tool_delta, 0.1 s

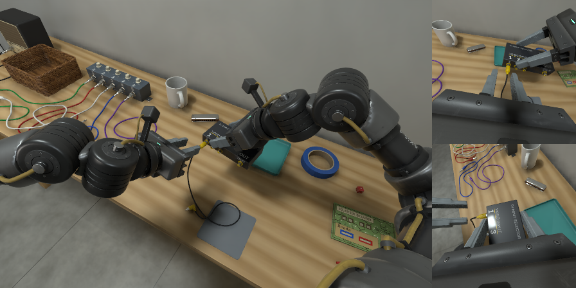R 43 426 412, -55 71 44, 62 0 78, 69. L -43 422 366, 53 50 68, 79 0 -62, 29. Camera 605, 4 75 66, 100 -5 0

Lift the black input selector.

R505498504500500500481 L500501504500500500500
